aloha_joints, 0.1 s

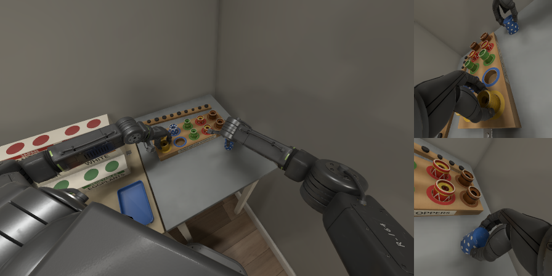R joints 65 -3 -90 62 31 -67 76, 583 103 47, 0 0 -100, 100 3 0, 35, tips 13 13 105, 20 61 105, 5 60 105, -8 34 52, -17 33 47. L joints -8 68 -11 113 50 -45 15, 447 363 56, 2 3 -100, -97 26 -1, 31, tips 13 -17 104, 20 -60 105, 5 -60 105, -9 -35 47, -18 -35 43. Torso joints 753. Base. Head 22 51. Camera 124 31 618, 59 24 -77, 37 -93 0
[-0.146, 1.179, -0.189, 1.969, 0.873, -0.788, 0.264, 0.38, 0.013, -0.017, 0.104, 0.020, -0.060, 0.105, 0.005, -0.060, 0.105, -0.009, -0.035, 0.047, -0.018, -0.035, 0.043, 1.140, -0.050, -1.564, 1.081, 0.542, -1.169, 1.323, 0.44, 0.013, 0.013, 0.105, 0.020, 0.061, 0.105, 0.005, 0.060, 0.105, -0.008, 0.034, 0.052, -0.017, 0.033, 0.047, 0.753, 0.000, 0.000, 0.000, 0.383, 0.884]

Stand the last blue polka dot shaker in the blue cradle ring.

[-0.147, 1.179, -0.189, 1.969, 0.873, -0.788, 0.265, 0.20, 0.014, -0.022, 0.103, 0.020, -0.056, 0.105, 0.005, -0.057, 0.104, -0.009, -0.035, 0.047, -0.018, -0.034, 0.043, 1.161, -0.031, -1.549, 1.131, 0.555, -1.203, 1.323, 0.26, 0.014, 0.029, 0.102, 0.019, 0.053, 0.104, 0.005, 0.052, 0.103, -0.008, 0.034, 0.051, -0.017, 0.033, 0.045, 0.754, 0.000, 0.000, 0.000, 0.381, 0.884]
